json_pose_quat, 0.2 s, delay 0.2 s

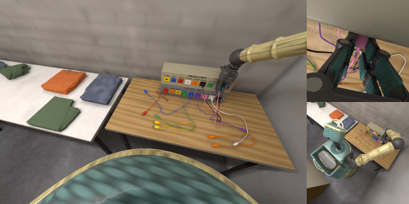R 804 -249 181, 0 -1 -100, 7 -100 1, 17. Base. Camera 124 22 703, 63 19 -76, 30 -96 0
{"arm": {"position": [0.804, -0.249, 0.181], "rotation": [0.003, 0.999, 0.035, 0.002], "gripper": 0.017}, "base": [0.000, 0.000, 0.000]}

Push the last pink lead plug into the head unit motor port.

{"arm": {"position": [0.818, -0.248, 0.181], "rotation": [0.002, 0.999, 0.035, 0.004], "gripper": 0.000}}
